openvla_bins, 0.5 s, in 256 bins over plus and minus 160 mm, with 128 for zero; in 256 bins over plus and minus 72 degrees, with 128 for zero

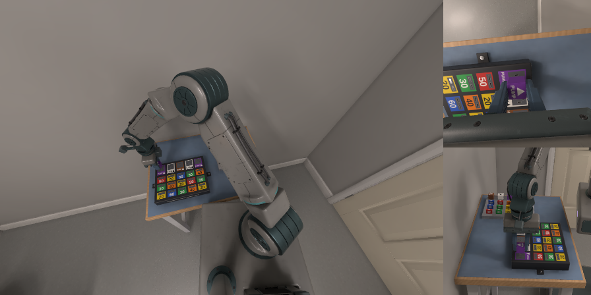R -311 82 717, -1 59 81, -23 -79 57, 27. Camera 710, 0 -59 -81

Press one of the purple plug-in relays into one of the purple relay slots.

130 133 135 128 128 128 0
